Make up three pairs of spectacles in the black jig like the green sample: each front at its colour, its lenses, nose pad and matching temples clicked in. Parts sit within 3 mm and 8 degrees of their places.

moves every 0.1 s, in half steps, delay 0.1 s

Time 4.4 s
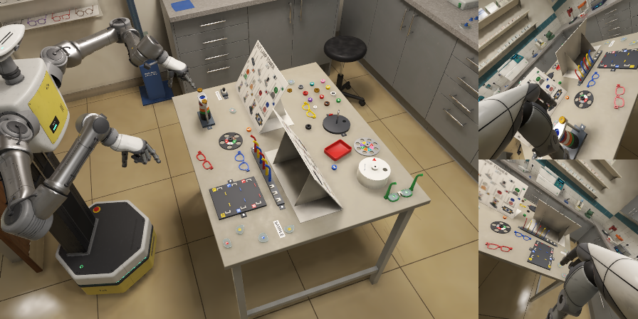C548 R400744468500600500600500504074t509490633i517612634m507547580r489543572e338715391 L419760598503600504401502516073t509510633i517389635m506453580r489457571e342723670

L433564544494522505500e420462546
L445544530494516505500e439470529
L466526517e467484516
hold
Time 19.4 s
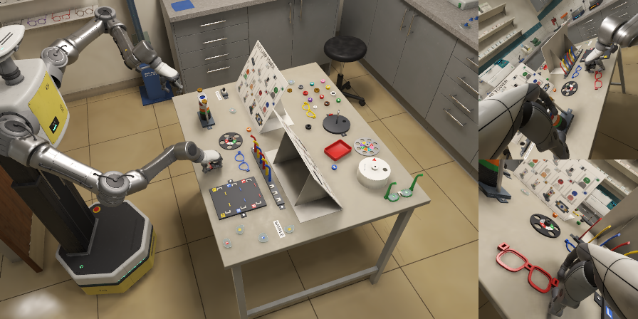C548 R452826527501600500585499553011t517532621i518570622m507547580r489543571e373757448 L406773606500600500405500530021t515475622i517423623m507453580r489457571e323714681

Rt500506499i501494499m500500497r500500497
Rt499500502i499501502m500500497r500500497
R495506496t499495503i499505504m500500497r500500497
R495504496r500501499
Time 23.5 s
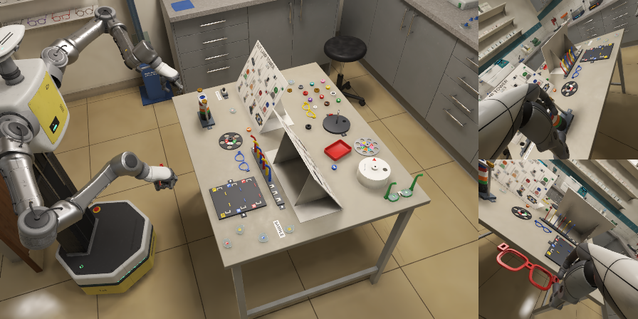C548 R412790473501600500596499528001t518539621i519563622m507549568r489546560e337729392 L406773606500600500405500530021t515475622i517423623m507453580r489457571e323714681

Rt501520491
Rt501520491
Rt501520491
Rt501520491
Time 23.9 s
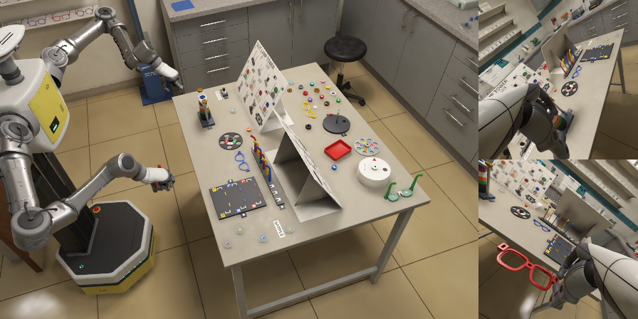C548 R411789471500600500596500528001t518539621i519563622m507549568r489546560e336727390 L406773606500600500405500530021t515475622i517423623m507453580r489457571e323714681

Rt501520491
Rt501520491
R497500502t501520491
Rt501520491
Rt501520491
Rt501520491
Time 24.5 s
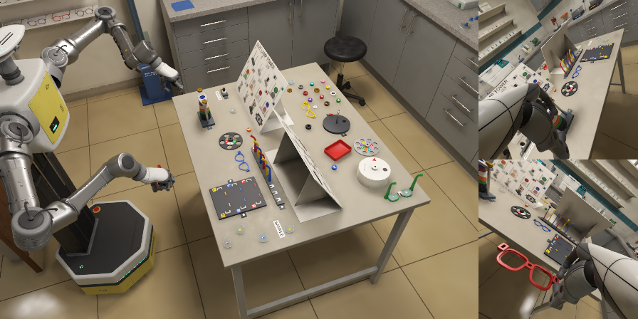C548 R411789471500600500596500527001t518539621i519563622m507549568r489546560e336728390 L406773606500600500405500530021t515475622i517423623m507453580r489457571e323714681

Rt501520491
Rt501520491 B501498501
Rt501520491 B503493503
R499498498t501520491 B507485505
Rt501520491 B512477508
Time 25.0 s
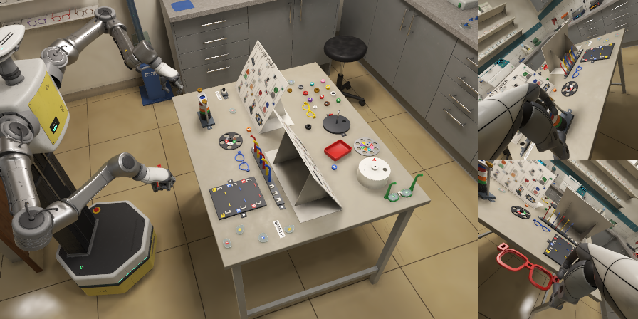C548 R412789471500600500596500528001t518539621i519563622m507549568r489546560e337728390 L406773605500600500405500530021t515475622i517423623m507453580r489457571e323714680

Rt501520491 B516469511
Rt501520491 B519462514
Rt501520491 B522456517
Rt501520491 B525451519
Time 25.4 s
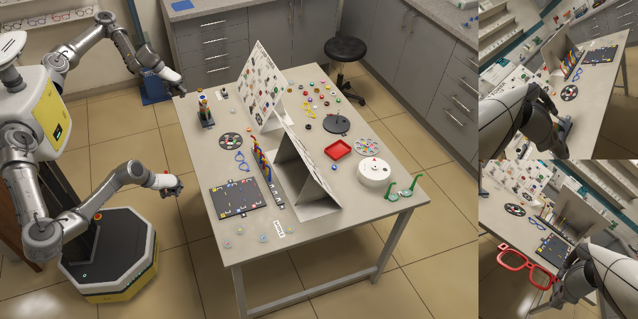C548 R422789462500600500595500531001t518539621i519563622m507549568r489546560e348728380 L412773596500600500404500527021t515475622i517423623m507453580r489457571e326714670

Rt501520491 B528446521
Rt501520491 B530441522
Rt501520491 B532437523
Rt501520491 B533436524
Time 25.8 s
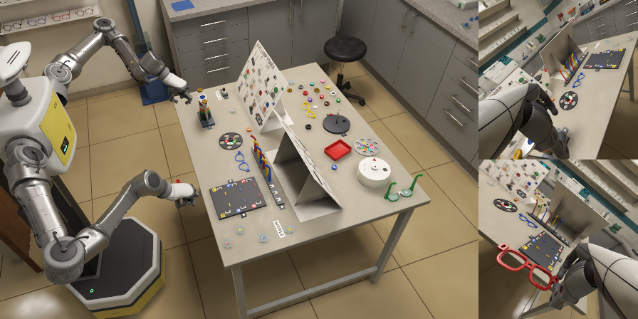C548 R439789449500600500593500537001t518539621i519563622m507549568r489546560e369728363 L420773583500600500402500521021t515475622i517423623m507453580r489457571e330714652

Rt500520491 B534435525
Rt500520491 B534435525
Rt500520491 B533436524
Rt500520491 B532438523
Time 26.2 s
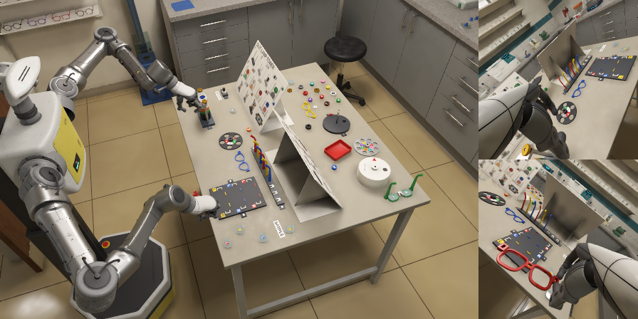C548 R460789435500600500590500544001t518539621i519563622m507549568r489546560e396728345 L432773567500600500401500513021t515475622i517423623m507453580r489457571e336714630

Rt500520491 B530441522
Rt500520491 B528445521
Rt500520491 B525450519
Rt500520491 B523455517
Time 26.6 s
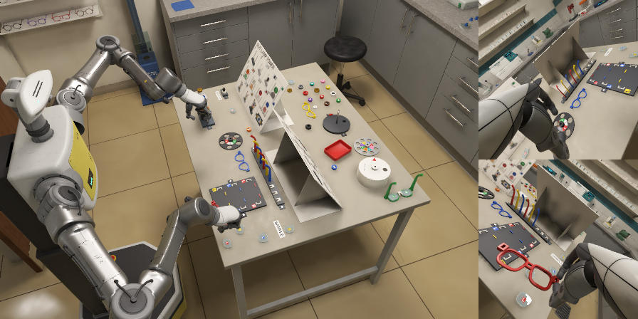C548 R477789425500600500587500549001t518539621i519563622m507549568r489546560e422728330 L442773555500600500400500508021t515475622i517423623m507453580r489457571e344714610

Rt500520491 B519462514
Rt500520491 B516469511
Rt500520491 B512477509
Rt500520491 B508484506
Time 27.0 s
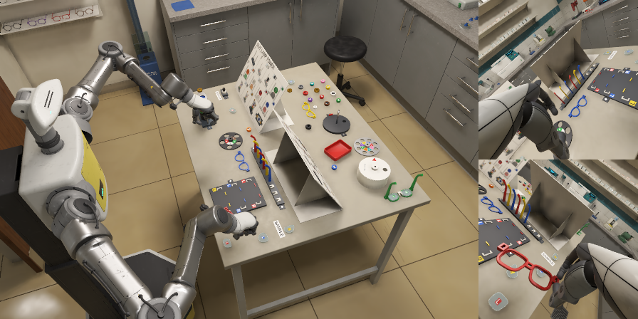C548 R492789417500600500585500553001t518539621i519563622m507549568r489546560e440728320 L451773546500600500400500503021t515475622i517423623m507453580r489457571e350714597

Rt500520491
Rt500520491
Rt500520491
Rt500520491
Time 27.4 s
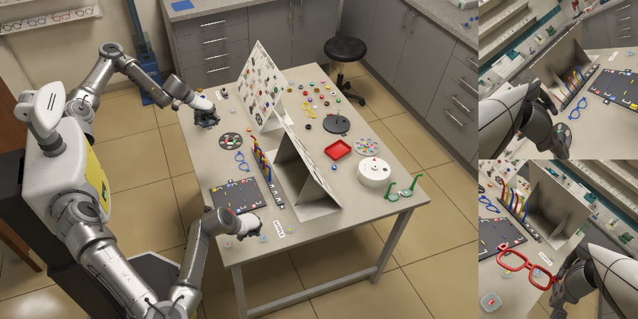C548 R494789416500600500585500553001t518539621i519563622m507549568r489546560e444728318 L452773544500600500400500503021t515475622i517423623m507453580r489457571e351714594

Rt500520491
Rt500520491
Rt500520491
Rt500520491
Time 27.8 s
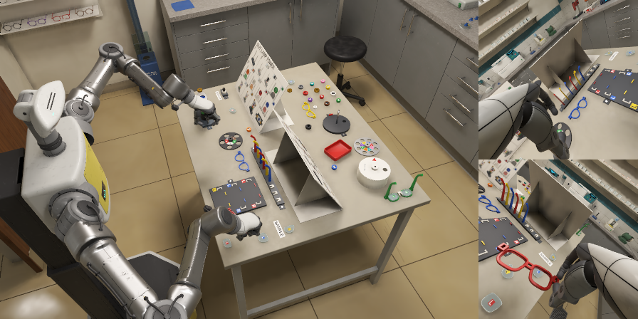C548 R494789417500600500585500553001t518539621i519563622m507549568r489546560e444728318 L452773545500600500400500503021t515475622i517423623m507453580r489457571e351714594

Rt500520491
Rt500520491
Rt500520491
Rt500520491 L503502500t500497500i500503500
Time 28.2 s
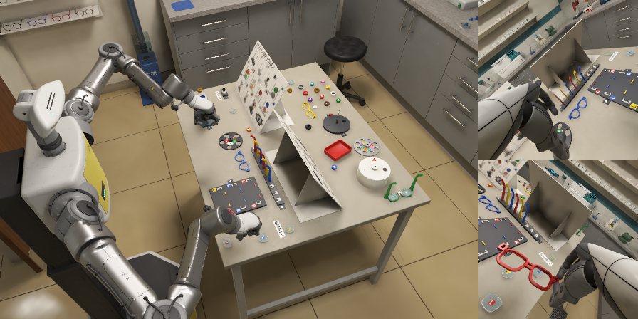C548 R494789417500600500585500553001t518539621i519563622m507549568r489546560e444728318 L452773545500600500400500503021t515475622i517423624m507453580r489457571e351714594

Rt500520491 L511512502500496500500t501495500i501505500
Rt500520491 L527528503500490500500t501495500
Rt500520491i504480489 L547550508500484500500t500498499i500502499
Rt500520491 L565566512500478500500t501491498i501508498m500500498r500500498
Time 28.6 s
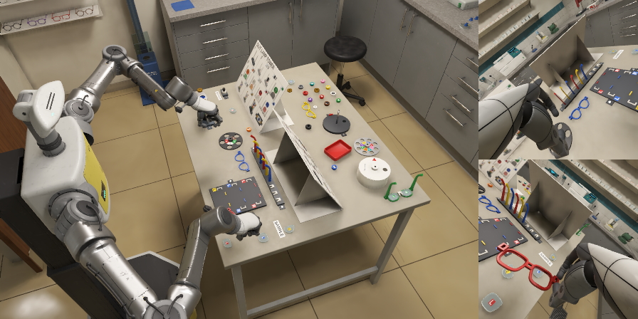C548 R494789417500600500585500553001t518539621i519563622m507549568r489546560e444728318 L456777545500600500400500498014t516471622i518427624m507453580r489457571e354717594

Rt500520491 L574574513502476499500t500499500i500502500m500499500r501500500
Rt500521491 L575576512502476499500t500495499i500505499m500500499r500500499
Rt500521491 L574578513502476499500t499503501i499498501m500500501r500500501
Rt500521491 L570578511502476499500e566566462
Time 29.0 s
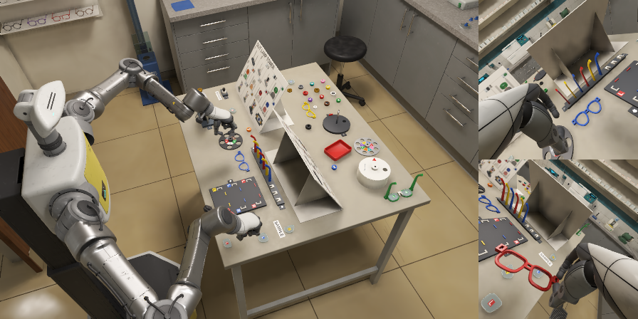C548 R494789417500600500585500553001t518539621i519563622m507549568r489546560e444728318 L471793548499600499402499482008t517467621i518431623m507453579r490457571e367731590

Rt500521491 L561578510500478497500e558560461
Rt500521491 L547570508502484496500
Rt500521491 L524556505503490498500
Rt500521491 L508536501
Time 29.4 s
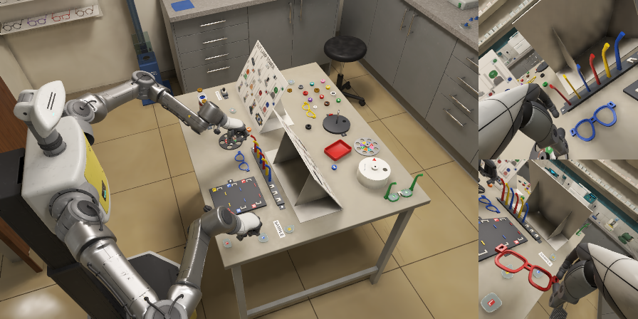C548 R494789417500600500585500553001t518539621i519563622m507549568r489546560e444727318 L483808550499600500405499469011t516469622i518430623m507453580r489456571e379743582

Rt500521491 L500516500
Rt500521491
Rt500521491
Rt500521491 L498498501499500498500
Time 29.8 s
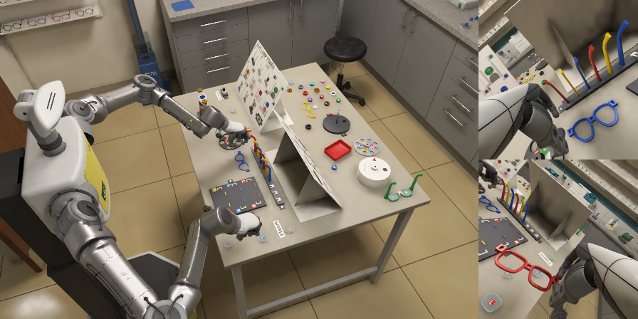C548 R494789416500600500585500553001t518539621i519563622m507549568r489546560e444728318 L484812550500600500405500467012t516469622i518430623m507453580r489456571e380747580

Rt500521491
Rt500521491
Rt500521491
Rt500521491
Rt500521491
Rt500521491
Rt500521491 L498498501
Rt500521491
Rt500521491
Rt500521491
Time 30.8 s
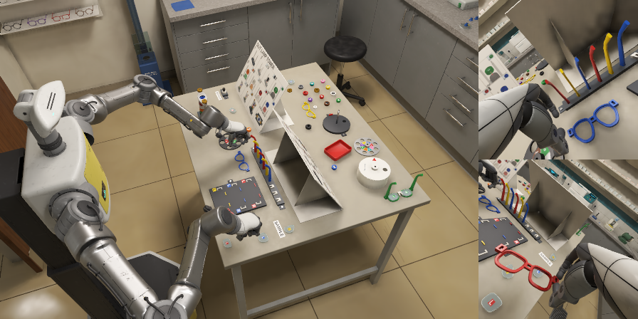C548 R494789417500600500585500553001t518539621i519563622m507549568r489546560e444728318 L484812551500600500405500467012t516469622i518430623m507453580r489456571e379747581

Rt500521491
Rt500521491
Rt500521491 L496510501
Rt500521491 L494526502
Rt500521491 L492540503
Rt500521491 L491548501
Rt500521491 L493544500
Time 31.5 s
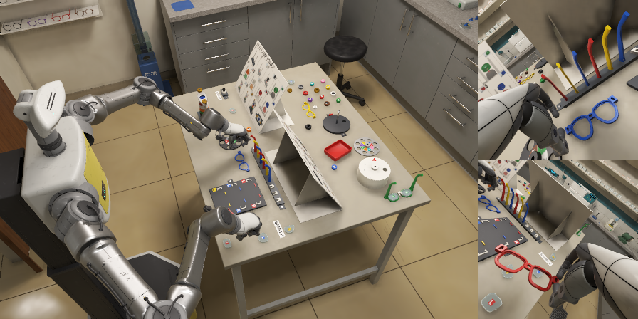C548 R494789416500600500585500553001t518539621i519563622m507549568r489546560e444728318 L483817551500600500405500467012t516469622i518430623m507453580r489456571e379750580

Rt500521491 L496534501
Rt500521491 L498524501502498499500
Rt500521491 L499516498
Rt500521491 L497508500
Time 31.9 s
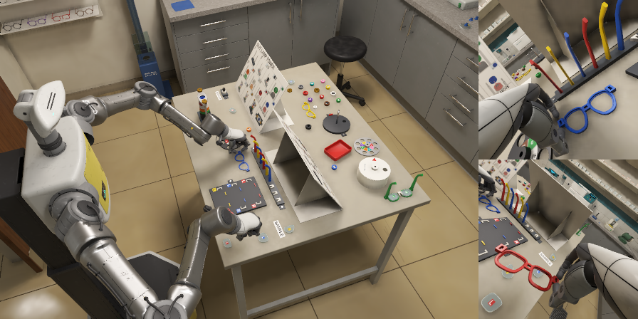C548 R494789417500600500585500553001t518539621i519563622m507549568r489546560e444728318 L483824551500600500405500467012t516469622i518430623m507453580r489456571e378755578

Rt500521491
Rt500521491 Li500499501
Rt500521491
Rt500521491
Rt500521491
Rt500521491 Lt500499500i500500501
Rt500521491 Lt501496500i500504501
Rt500521491 Lt501495500
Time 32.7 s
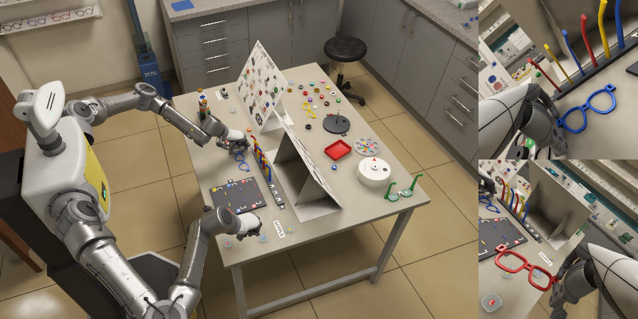C548 R494789416500600500585500553001t518539621i519563622m507549568r489546560e444728318 L483825551501600500406501467011t516469622i518430623m507453580r489456571e378755577

Rt500521491 Lt501495500i500505500
Rt500521491 Lt501495500i501505500
Rt500521491 Lt501495500i501505500
Rt500521491 Lt501495500
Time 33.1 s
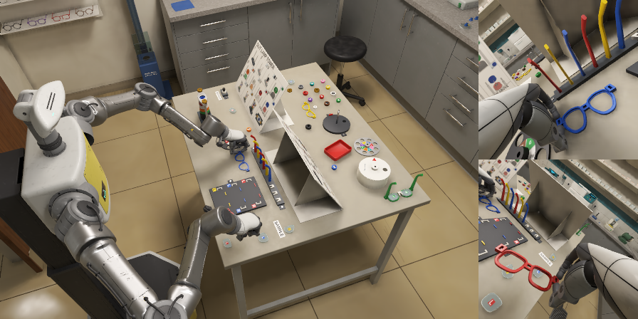C548 R494789416500600500585500553001t518539621i519563622m507549568r489546560e444728318 L483825551501600500406501467004t517464622i518434623m507453580r489456571e378755577

Rt500521491 Lt501493497i501506497m500500499r500500499
Rt500521491 Lt501485493i502515492m500500497r500500497
Rt500521491 Lt502477488i504523486m500500496
Rt500521491 L497502500t502477489r500500497
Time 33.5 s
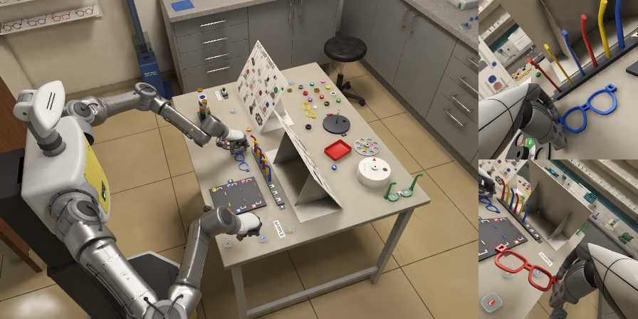C548 R494789416500600500585500553001t518539621i519563622m507549568r489546560e444728318 L483826551501600500406501467000t518461622i519436623m507453579r489456570e378755577

Rt500521491 Lt502477490m500500497r500500497
Rt500521491 Lt502477490m500500497r500500497
Rt500521491 Lt502477490m500500497r500500497
Rt500521491 Lt502477490m500500497r500499497
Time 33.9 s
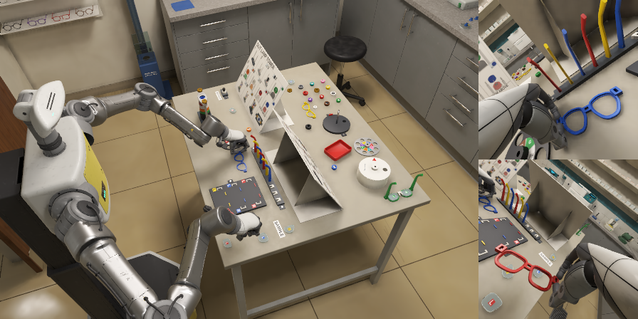C548 R494789416500600500585500553001t518539621i519563622m507549568r489546560e444728318 L483826551500600501406501467000t518461621i520437623m507453574r489456566e378756577

Rt500521491 Lt502477490m500500497r500499497
R500502510500502500500t500521491 L497496500t502477490m500500497r500499497
R502506523500504500500t500521491 L497490500t502477490m500500497e507488503
R505516548500506500500t500521491 L498482501t502478490m500499498r500499498
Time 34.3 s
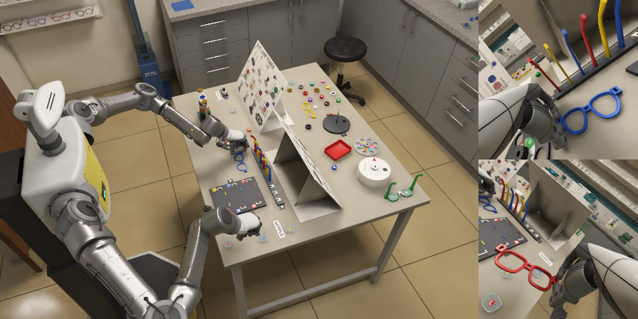C548 R494789417500600500585500553001t518539621i519563622m507549568r489546560e445728319 L483826551500600500406500467000t518461622i520437623m507453571r489455563e378755577

R510526572500510500500t500521491 L498476501t503478489m500499498
R512532588500512500500t500521491 L497464500t503477489m500499499r500499499
R512532595499514498500t500521491 L496450498t503477489m500499499r500499499
R512534598499514498500t500521491 L480440497498502501500t503477490
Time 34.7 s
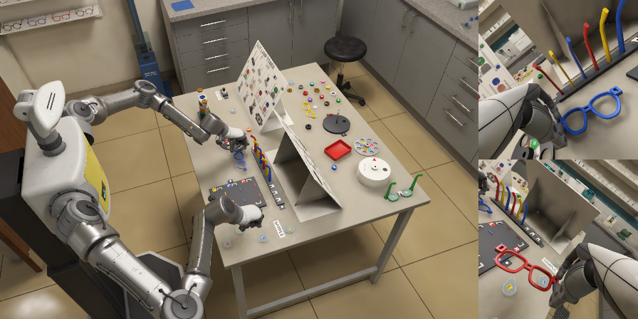C548 R496795430499600500588501547001t518539621i519563622m507549568r489546560e453739331 L483821551500600500406501467000t518461622i520437623m507452568r489454561e378752579

R513534599500514497500t500521491e539556608 L460432492498504501500t503478490
R513534597500514497500t500521491e533546607 L441430486500506500500t503478489
R513532597500514497500t500521491e526542607 L428432483501508502500t503477489
R513534597502514499500t500521491e518540610 L423436482500508503500t503477489
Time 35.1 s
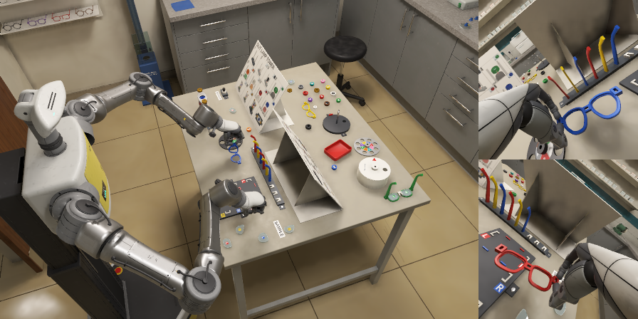C548 R500802451499600500593501538001t518539621i519563622m507549568r489546560e461750352 L476808550501600500405501469000t518461622i520437623m507451568r489454560e373745584

R515536595502514499500t500521491e511536611 L421436483500508503500t503477490
R510542579502512499500t500521491 L424438483498508501500t503478490
R508550559500508497500t500521491 L428442483498506501500t503477489
R505548531500506497500t500521491 L444454484500504503500t503477489
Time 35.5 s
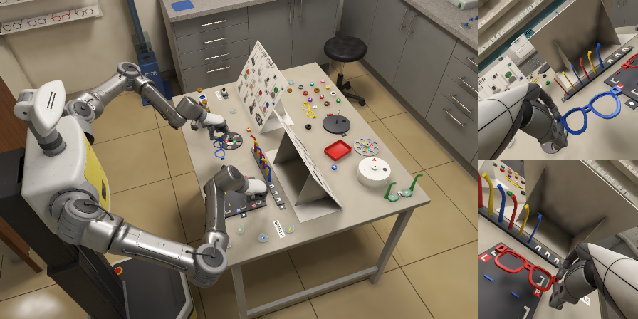C548 R502809468499600500595501530001t518539621i519563622m507549568r489546560e463757374 L462796547501600501404501474000t518460622i520437623m507451568r489454560e362735590

R501538509t500521491 L463468487500504503500t503477489
R499522498t500521491 L483484490t503477489
Rt500521491 L494494495t503477489
R499500498t500521491
